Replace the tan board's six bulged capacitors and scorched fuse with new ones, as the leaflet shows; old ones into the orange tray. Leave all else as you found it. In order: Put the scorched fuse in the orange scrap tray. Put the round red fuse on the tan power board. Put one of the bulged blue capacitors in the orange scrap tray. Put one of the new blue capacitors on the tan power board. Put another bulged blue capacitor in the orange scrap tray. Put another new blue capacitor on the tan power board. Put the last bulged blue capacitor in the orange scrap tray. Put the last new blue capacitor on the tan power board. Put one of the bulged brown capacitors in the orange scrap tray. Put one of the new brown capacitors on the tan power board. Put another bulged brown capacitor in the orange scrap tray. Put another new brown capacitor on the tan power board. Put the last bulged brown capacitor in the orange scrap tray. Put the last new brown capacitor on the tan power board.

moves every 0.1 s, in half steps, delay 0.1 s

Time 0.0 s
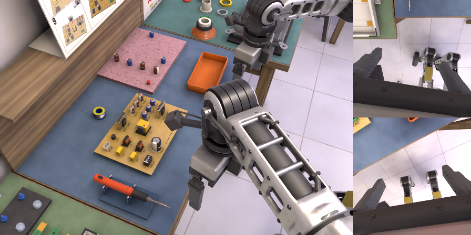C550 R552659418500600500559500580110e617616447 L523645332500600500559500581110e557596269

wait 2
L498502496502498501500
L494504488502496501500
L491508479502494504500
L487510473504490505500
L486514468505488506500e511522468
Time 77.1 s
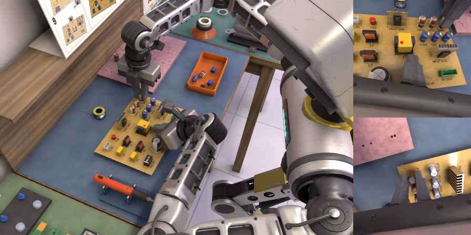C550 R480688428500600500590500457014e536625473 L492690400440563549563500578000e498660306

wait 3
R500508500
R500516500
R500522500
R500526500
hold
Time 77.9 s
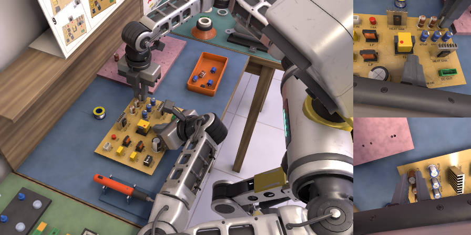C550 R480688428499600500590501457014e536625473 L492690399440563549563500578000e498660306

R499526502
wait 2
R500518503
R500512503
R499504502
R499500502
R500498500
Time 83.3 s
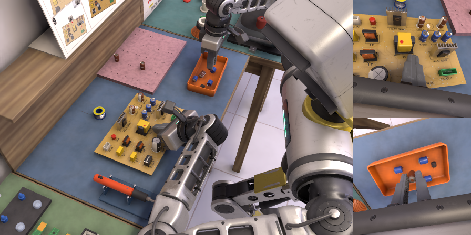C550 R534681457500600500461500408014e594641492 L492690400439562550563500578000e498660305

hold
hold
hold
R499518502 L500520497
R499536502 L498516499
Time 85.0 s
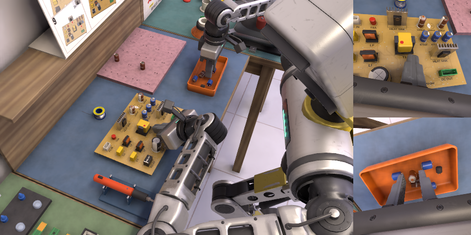C550 R534689457500600500461500408026e596642492 L492690400440563549563500578000e498660306

R498492499
R497474500
R483464503
R462470505500500503500
R438482507502500504500
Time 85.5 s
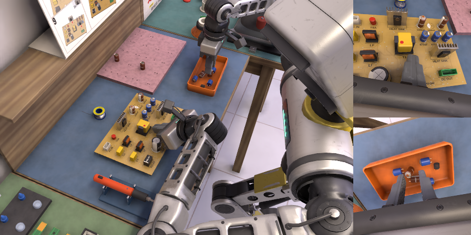C550 R531683457499600500461500408026e592639493 L492690400440563549563500578000e498660306

R416496511503500507500e437462499
R400502512504500508500e428458497
R396504514504500508500e427456492
R396506514504500508500 Le499496502
R395504516503500510500
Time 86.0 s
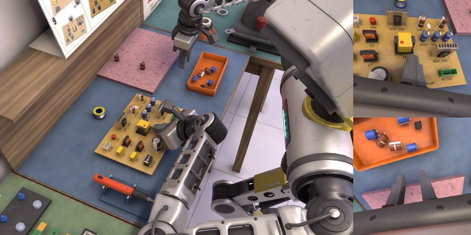C550 R507682460494600503461500408026e573628491 L492690400439563549563500578000e498659306

R398506515503500510500
R400506512503500510500
R414504510503500507500
R440502508502500504500
R465502507502500504500
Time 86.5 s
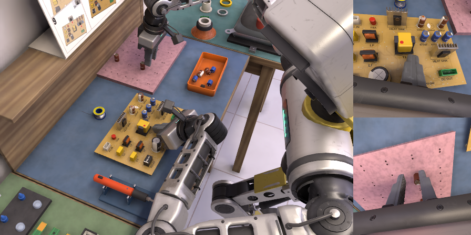C550 R482683463488599505461500408026e555624485 L492690400440563549563500578000e498659306

R485502504
hold
hold
hold
hold
R500512500
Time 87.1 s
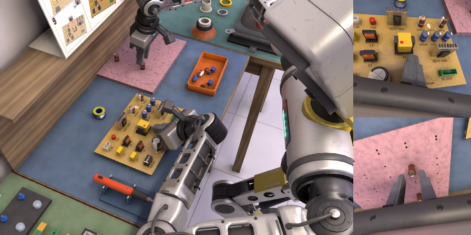C550 R479683464486599506461500408026e555624485 L492690400440563549563500578000e498659306

R499522502
R499526502
R497522500
R498514499
R500506500500500500474
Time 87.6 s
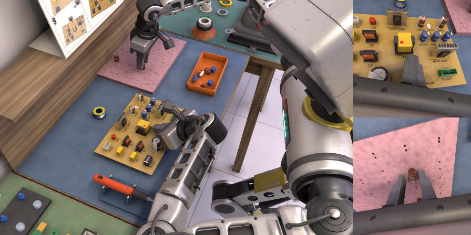C550 R479688464486599506461500408026e554626485 L492690400440563549563500578000e498659306

hold
hold
hold
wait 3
R499488502
R500476500
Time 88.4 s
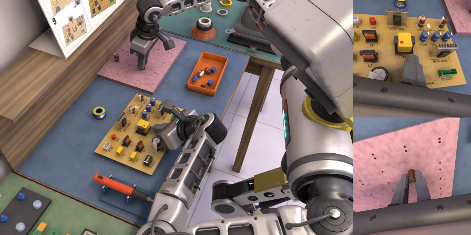C550 R479688464486599506461500408014e554626485 L492690400440563549563500578000e498659306

R505474489500496500500
R512478477500488500500
R518484458500474500500
R521490444500458500500
R510486441500448500500e496486495
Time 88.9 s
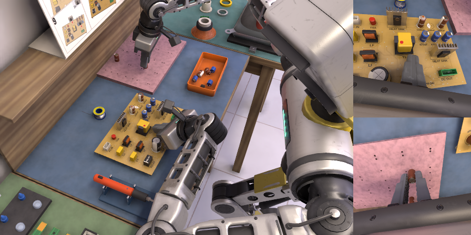C550 R483682454484599503484500401014e556624485 L492690400440563549563500578000e498659306

R498478444498440499500
R491478447500438497500
R489482450500438500500
R487488449500436500500
R489494447500436500500
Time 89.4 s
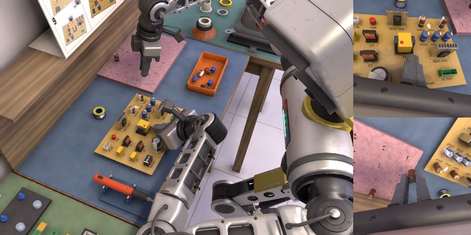C550 R481677439486599494542500409014e550622482 L492690400440563549563500578000e498659306

R487498446500438500500
R487500446498438499500
R487500446498438499500
R490504449499440502500e468498477
R492514457499450502500e472502480
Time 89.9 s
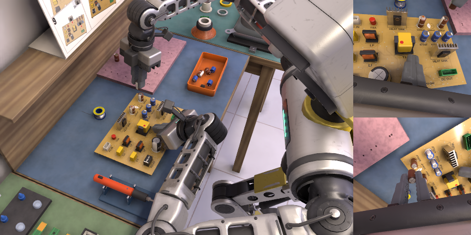C550 R478677426491599488582500443014e541622476 L492690400440563549563500578000e498659306

R493528468500462500500e477508484
R494536484500480500500
R498534496500494500500
R500522500
hold
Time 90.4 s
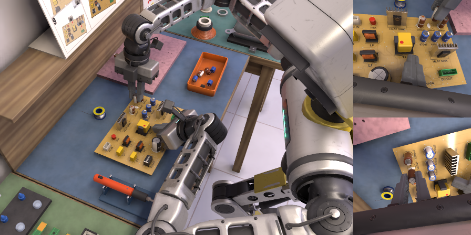C550 R477684422494599486591500458014e538624474 L492690400440563549563500578000e498659306

hold
hold
R499510502
R497520500500498500500
R497522500
R499516502
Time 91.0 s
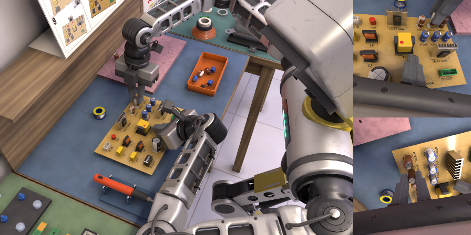C550 R477687422494599486591500459014e537626474 L492690400440563549563500578000e498659306

hold
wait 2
R499508502
R499516502
R499520502
R499526502
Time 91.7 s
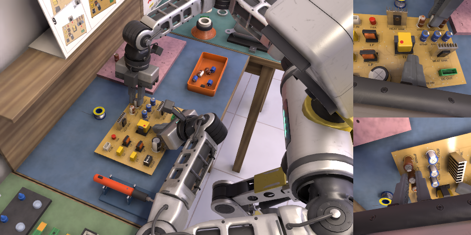C550 R477688422493599486591501459014e537626474 L492690400440563549563500578000e498659306

R499526502
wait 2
R499518502
R499512502
R499504502
R499500502
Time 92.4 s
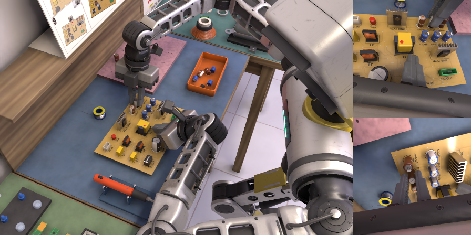C550 R477688422493599486591500459014e537626474 L492690400440563549563500578000e498659306

R499498502
hold
hold
R499498502500500500512 L501518498
R498498499501500498500 L502522497
R494500488508500496500 L502524497
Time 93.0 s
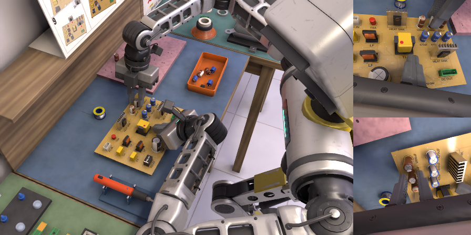C550 R477688422494599486591500459026e537626474 L492690400439562550563500578000e498659306

R489502477516498492500
R485504472519500491500
R488502476517500493500
R493502485511500495500
hold
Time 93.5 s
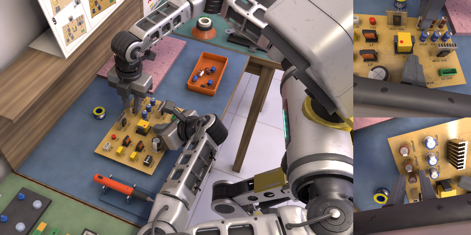C550 R475688416500600500591500459026e528624463 L492690400439562550563500578000e498659306

hold
hold
R497502500500500500474
hold
hold
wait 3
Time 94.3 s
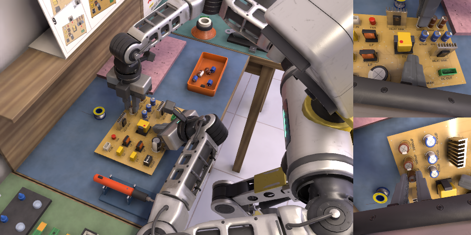C550 R475688416500600500591500459014e528624463 L492690400439562550563500578000e498659306

R499498502
R499490502
R499478502
R500464500
R502456501500502500500
R514460515500512500500e519472511
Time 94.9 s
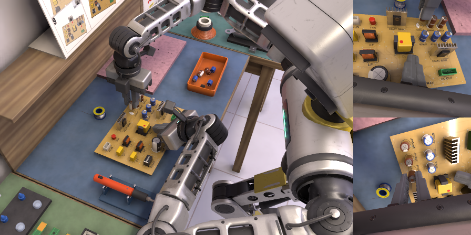C550 R475681416499600500591501459014e529621463 L492690400439562550563500578000e498659305

R531472529501526498500e532478528
R552486547498542499500e549490548
R569498562498554499500
R579504569498562499500
R579506569501564498500
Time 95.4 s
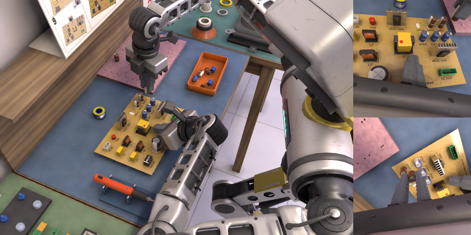C550 R492677431499600499562500422014e545618477 L492690400439562550563500578000e498659305

R577506570501564498500
R579506572501564498500
R579506572500564497500
R579506572500564497500
R579504572501564498500
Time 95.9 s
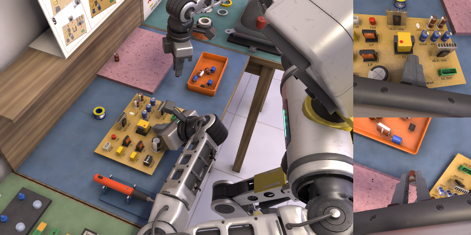C550 R514678451499600500506500400014e571627490 L492690400439562550563500578000e498659305

R580504570501562498500
R574504565501560498500
R564506558501552498500
R542512540500536497500
R522516524500518497500
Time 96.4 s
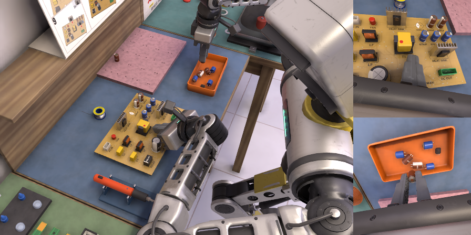C550 R530680465499600499462499407014e594641493 L492690400439562550563500578000e498659305

R507512510501506498500
hold
hold
R499518502 L500520497
R499536502 L498516499
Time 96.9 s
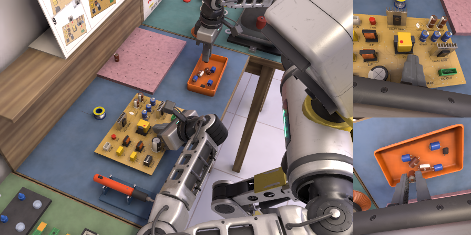C550 R531682465500600500461500408014e596642492 L492690400439562550563500578000e498659305

R499540502 L498514499
R497534500
R502526501
hold
R500508500
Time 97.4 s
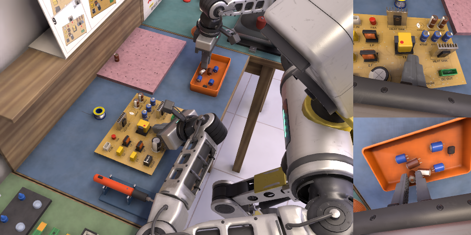C550 R531689466500600500461500408014e597643492 L492690400440563549563500578000e498659306

hold
hold
hold
R499500502500502500512
hold
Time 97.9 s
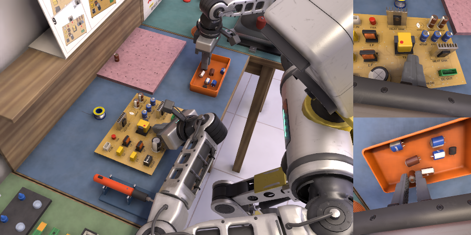C550 R531689466500600500461500408016e597643492 L492690400440563549563500578000e498659306

R500500500500500500500
hold
R498498499
R497480500
R490464503502500501500
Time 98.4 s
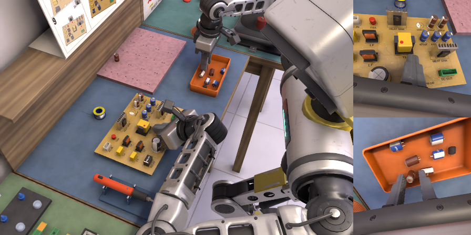C550 R531687465500600500461500408026e597642492 L492690400440563549563500578000e498659306

R467466505504500508500
R441478507505500513500
R414490510509500519500
R393500512510500524500
R386504512512500528500e441464497
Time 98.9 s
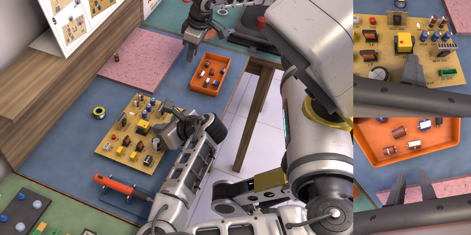C550 R512682468486599506461500408026e586636493 L492690400440563549563500578000e498659306

R385504513512500528500e442462495
R385500516512500528500e440468491
R386502514512500528500e439476488
R385502513512500528500e441480487
R385502513512500528500e438482483
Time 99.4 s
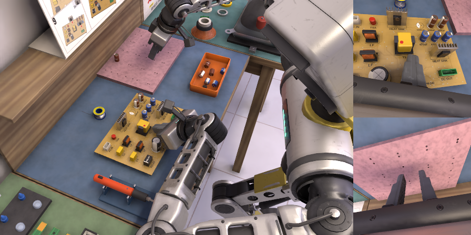C550 R481682471462591517461500408026e569628490 L492690400440563549563500578000e498659306

R387500513512500528500
R396500511513500527500
R419500510509500521500
R445500508505500513500
R472500505501500508500
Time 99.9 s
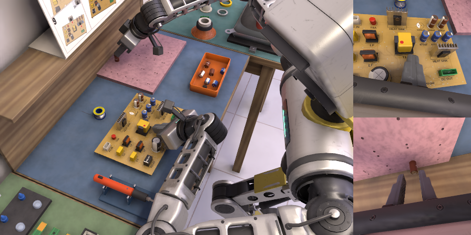C550 R458682473445580524460500408026e554626485 L492690400440563549563500578000e498659306

hold
R499502502502500501500
hold
R500502500
hold
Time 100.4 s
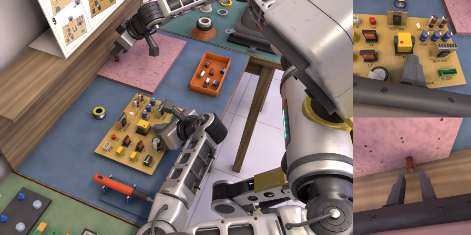C550 R457682473444579525461500408026e554627485 L492690400440563549563500578000e498659306

hold
R499514502
R499526502
R499528502
R500524500
R500516500
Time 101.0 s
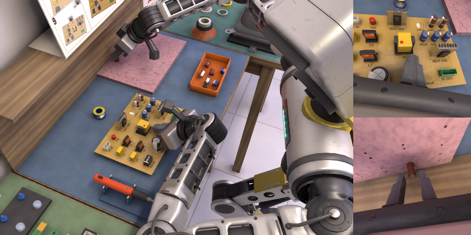C550 R456687474444579525460500408026e553628485 L492690400440563549563500578000e498659306

R498506499500500500474
hold
hold
hold
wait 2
R499488502
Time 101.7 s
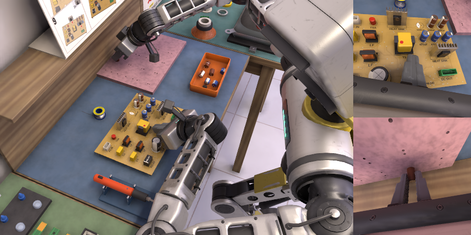C550 R456688474444579525461500408014e553629485 L492690400440563549563500578000e498659306

R500476500
R510474493500498500500
R523480482500494500500e520488507
R546490464500490500500
R566498449498488499500
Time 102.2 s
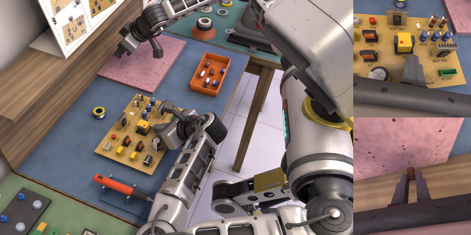C550 R462682469442579522464500407014e558627487 L492690400440563549563500578000e498659306

R579502441498486499500
R578500436500480500500
R558492433500468500500
R532488435498458499500
R510488448498460499500
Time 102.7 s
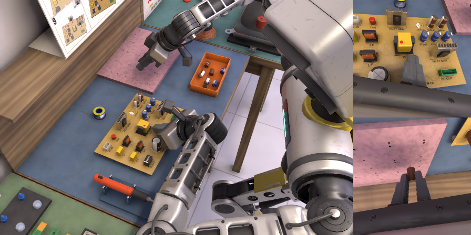C550 R479681452439579507488500401014e570630491 L492690400440563549563500578000e498659306

R498488459500464500500e503492500
R490486459500458500500e497488498
R489486450500450500500
R489488443500442500500
R488492437500438500500
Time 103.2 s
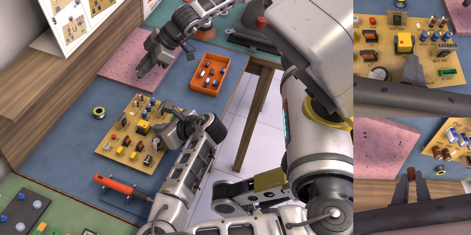C550 R477677437443579477537500407014e569628490 L492690400440563549563500578000e498659306

R488496435500436500500
R489500433500434500500
R491500434500434500500
R492502435500436500500
R494512444500446500500
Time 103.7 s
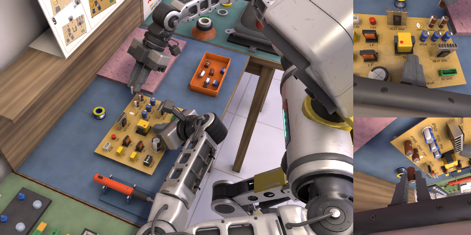C550 R475676421463579451580500440014e556628486 L492690400440563549563500578000e498659306

R495524459500458500500e455508480
R498532479500476500500e472510487
R499536492e491508496
R500524500499498502500
hold
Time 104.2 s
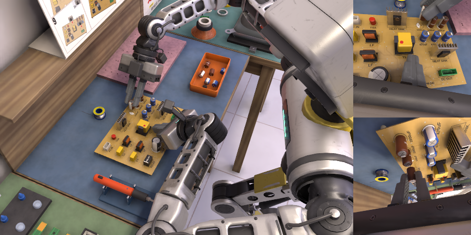C550 R474684415474579444590500457014e550630483 L492690400440563549563500578000e498659306

hold
hold
R498512499501496498500
R497520500501494498500
R497520500500496500500
